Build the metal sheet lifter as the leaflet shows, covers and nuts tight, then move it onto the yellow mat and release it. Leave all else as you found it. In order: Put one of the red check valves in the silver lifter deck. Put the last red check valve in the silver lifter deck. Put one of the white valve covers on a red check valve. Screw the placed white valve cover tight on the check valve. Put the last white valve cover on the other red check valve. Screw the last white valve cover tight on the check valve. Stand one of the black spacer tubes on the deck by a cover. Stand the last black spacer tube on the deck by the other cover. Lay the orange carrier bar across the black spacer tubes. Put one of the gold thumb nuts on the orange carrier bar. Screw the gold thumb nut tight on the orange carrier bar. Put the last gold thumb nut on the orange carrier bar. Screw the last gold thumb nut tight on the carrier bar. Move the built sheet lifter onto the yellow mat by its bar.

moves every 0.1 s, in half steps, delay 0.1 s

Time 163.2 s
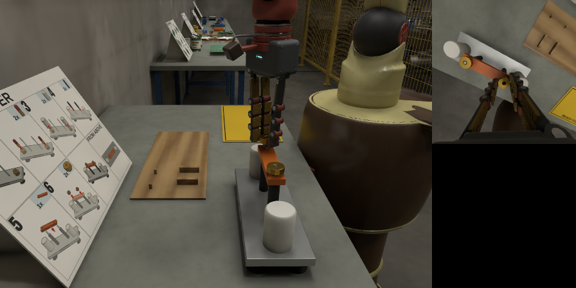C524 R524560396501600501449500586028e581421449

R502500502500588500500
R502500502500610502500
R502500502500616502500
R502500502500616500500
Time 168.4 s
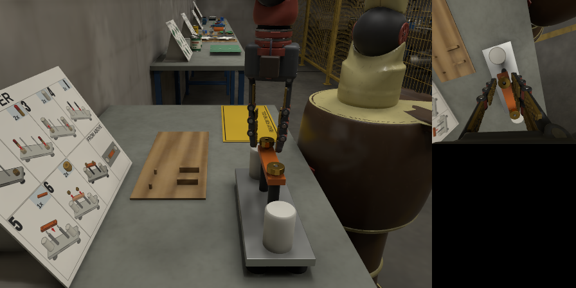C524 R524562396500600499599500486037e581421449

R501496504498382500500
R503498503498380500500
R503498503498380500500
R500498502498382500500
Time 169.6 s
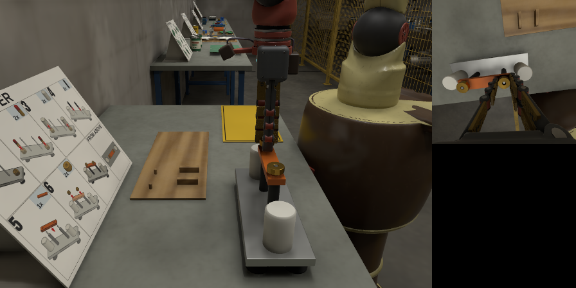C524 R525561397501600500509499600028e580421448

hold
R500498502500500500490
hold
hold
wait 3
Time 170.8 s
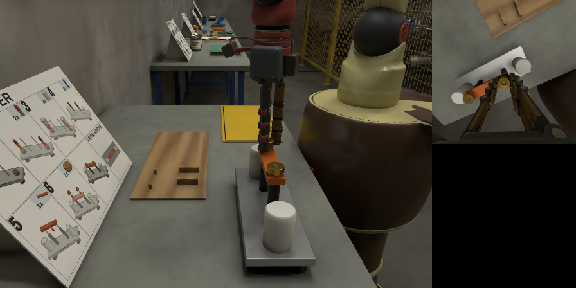C524 R525561397501600500551500586028e580421448

R500498502500620500500
R500498502500620500500
R500498502502620500500
R500498502502622500500
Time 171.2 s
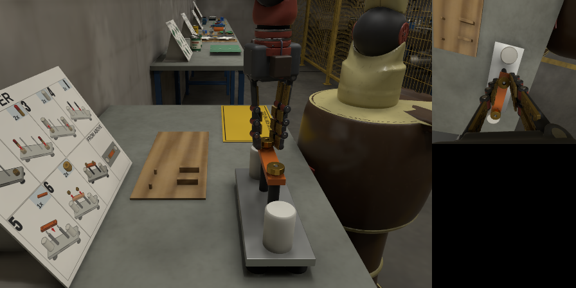C524 R524562397500600499599500517028e581421449

R500498502500622500500
R500498502500620500500
R500498502500620502500
R500498502502620502500
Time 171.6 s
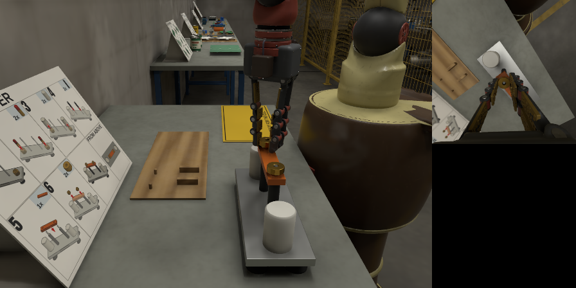C524 R524562397500600499576500435028e581421449

R500498502502620502500
R500498502500620502500
R500498502500620502500
R500498502500620502500
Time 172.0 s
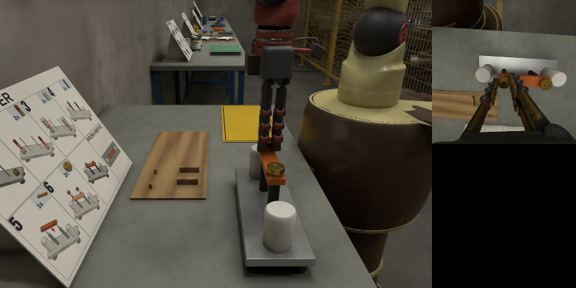C524 R524562397499600500499500400028e581421448

R500498500502620502500
R500498500502620502500
R500498500500620500500
R500498500500622500500
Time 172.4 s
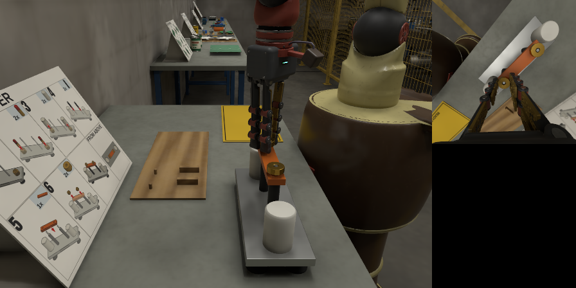C524 R524562397499600501423500436028e580421448

R500498500500622502500
R500498500502620502500
R500498500500620500500
R500498500500612502514
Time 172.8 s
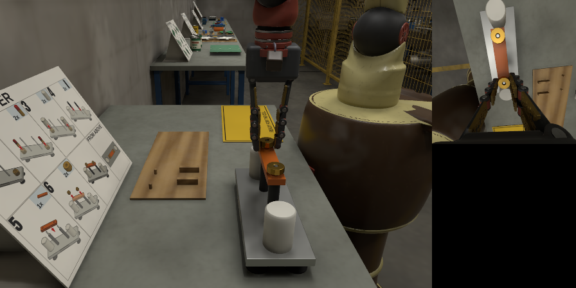C524 R525562397500600502402500518028e580421448

R500496500500572502509
hold
hold
R503498503500500500500
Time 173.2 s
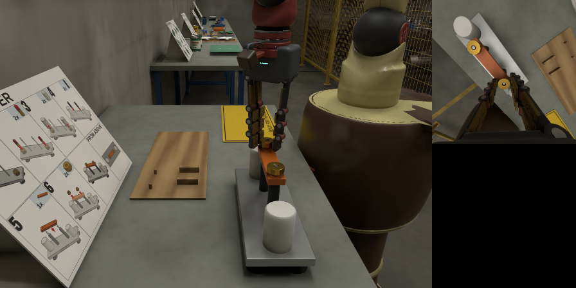C524 R524562396501600501418500557034e580421448

hold
R503496503498492500500
R500496502498452500500
R501496504498408500500
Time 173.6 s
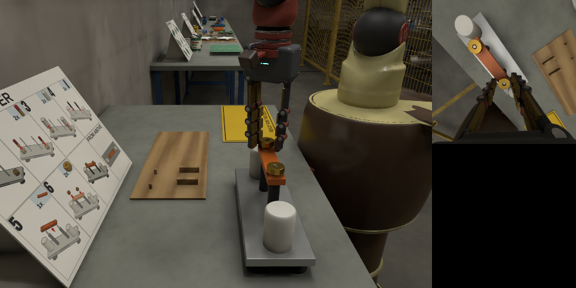C524 R524562396500600501415500552037e580421448

R501498504500386500500
R503496503500382500500
R502496502500380498500
R500496502498380498500
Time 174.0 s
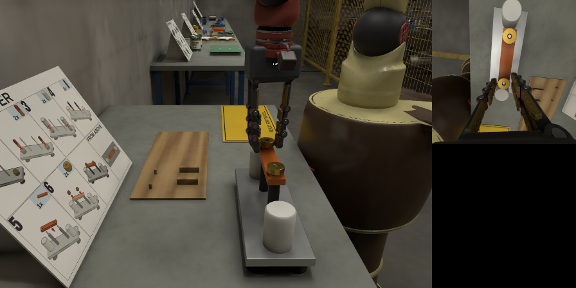C524 R525562396499600501404500474037e581421448

R501498504498380498500
R501498504500380500500
R501498504500382500500
R502496502498382500500
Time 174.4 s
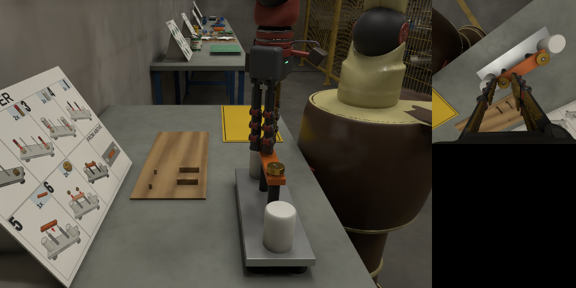C524 R524562397499600501459500409037e581421448

R500496502498380498500
R501496504500380498500
R501498504500380500500
R502498502498382500500
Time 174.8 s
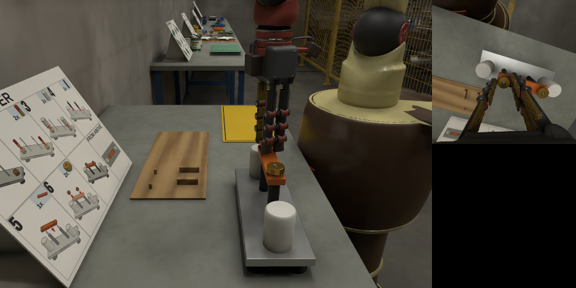C524 R524562397499600500543500410037e581421448

R502496502498382500500
R500496502498380500500
R501496504500380500500
R501498504500380500500
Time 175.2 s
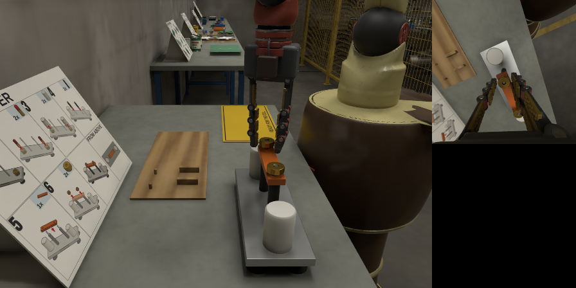C524 R524562396500600499597500475037e581421449

R500498502500380498500
R502498502498382498500
R502496502498382500500
R503496503498380500500
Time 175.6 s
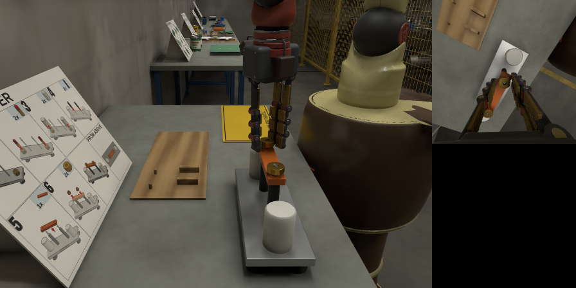C524 R524562396501600499582500558037e580421448

R501496504500380500500
R501496504500388500483
R500496502498430500500
R500498502498474500500
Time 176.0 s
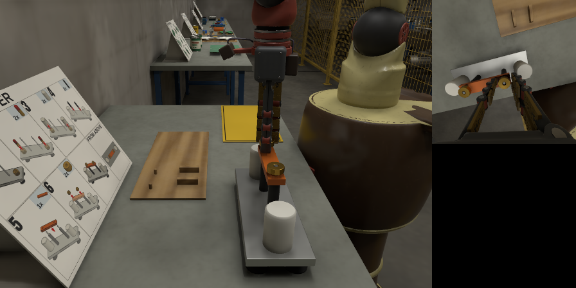C524 R524562397501600500513499599037e580421448

R501498504500496500500
hold
R502496502
hold
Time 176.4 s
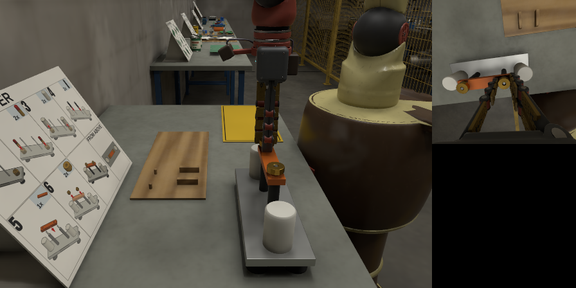C524 R524562397501600500509500600028e580421448

hold
hold
hold
R502496502500548500500
R502496502500596500500
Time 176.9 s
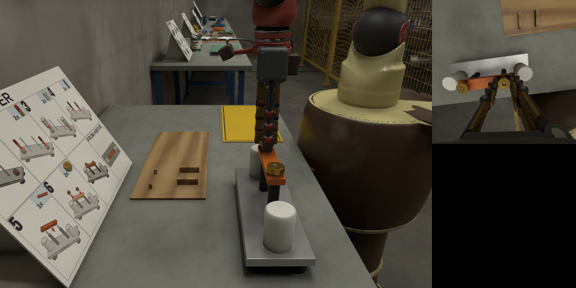C524 R524562397501600500512500599028e580421448

R502496502500618500500
R502496502500620500500
R502496500500622500500
R502496500500622500500
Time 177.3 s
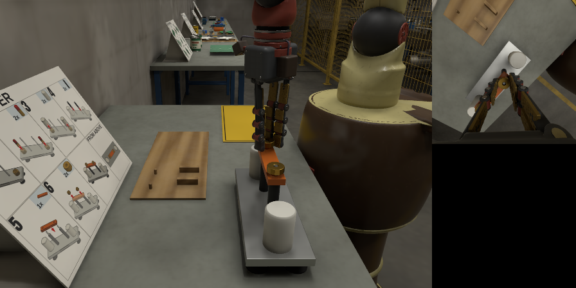C524 R524562397501600499582500557028e580421448

R502496500500622500500
R500496500500622500490
R500496500500620500500
R500496500500620500500
